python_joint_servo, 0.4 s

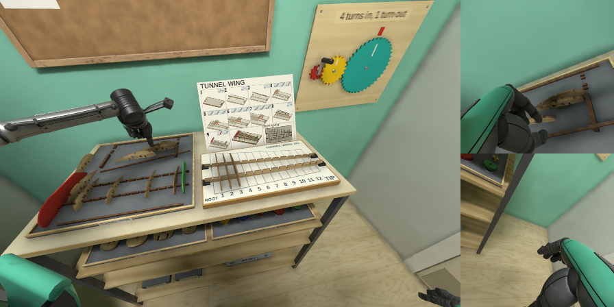R joints 84 111 -125 122 -164 17 -118, 301 -432 711, 0 0 -100, 100 0 0, 96, tips 15 -12 123, 21 106 124, 4 106 125, -13 107 122, -28 104 102. L joints 129 77 -123 106 53 -77 83, 538 459 959, 7 8 -99, -65 -75 -11, 4, tips 15 -33 124, 16 -60 125, 6 -44 74, -10 -40 66, -21 -39 60. Torso joints 219. Base. Head 15 30. Camera 155 24 1280, 74 23 -63, 26 -96 -4
right.servo_j([1.469, 1.937, -2.185, 2.137, -2.856, 0.293, -2.055])
right.gripper.move(0.096)
right.move_thumb(0.015, -0.012, 0.123)
right.move_index(0.021, 0.106, 0.124)
right.move_middle(0.004, 0.106, 0.125)
right.move_ring(-0.013, 0.107, 0.122)
right.move_little(-0.028, 0.104, 0.102)
left.servo_j([2.249, 1.337, -2.139, 1.856, 0.917, -1.351, 1.457])
left.gripper.move(0.004)
left.move_thumb(0.015, -0.033, 0.124)
left.move_index(0.016, -0.060, 0.125)
left.move_middle(0.006, -0.044, 0.074)
left.move_ring(-0.010, -0.040, 0.066)
left.move_little(-0.021, -0.039, 0.060)
torso.move(0.219)
base.move(0.000, 0.000, 0.000)
head.move(0.270, 0.531)

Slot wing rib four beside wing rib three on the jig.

right.servo_j([1.469, 1.936, -2.185, 2.137, -2.856, 0.294, -2.054])
left.servo_j([2.222, 1.507, -2.105, 1.688, 1.022, -1.003, 0.921])
left.move_index(0.015, -0.060, 0.125)
